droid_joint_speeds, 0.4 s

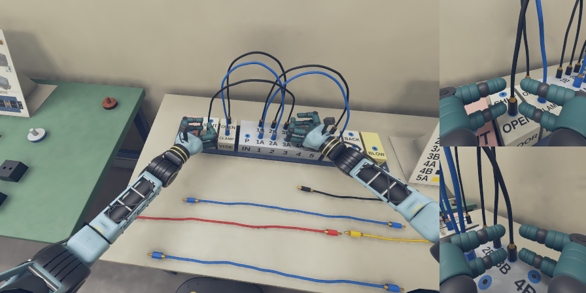R joints 27 45 -51 66 9 33 133, 623 -239 106, 79 61 -4, 61 -79 -3, 15, tips 19 -16 109, 19 15 109, -19 15 109, -19 -15 109. L joints 14 17 -37 80 10 7 101, 604 39 106, 84 -53 -4, -54 -84 -3, 15, tips 19 16 109, 19 -15 109, -19 -16 109, -19 15 109. Torso joints 753. Base. Head 0 54. Camera 129 -1 643, 58 0 -82, 0 -100 0

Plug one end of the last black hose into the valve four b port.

[-0.53, 0.44, 0.26, 0.37, 0.25, 0.19, -0.16, 0.86, 0.000, 0.004, -0.001, 0.000, 0.000, 0.000, 0.000, -0.004, -0.002, 0.000, 0.004, 0.000, -0.28, 0.19, 0.10, 0.34, 0.04, -0.02, -0.03, 0.86, 0.000, -0.003, 0.000, 0.000, 0.000, 0.000, 0.000, 0.005, 0.000, 0.000, -0.002, -0.002, 0.000, 0.000, 0.000, 0.000, 0.00, 0.00]
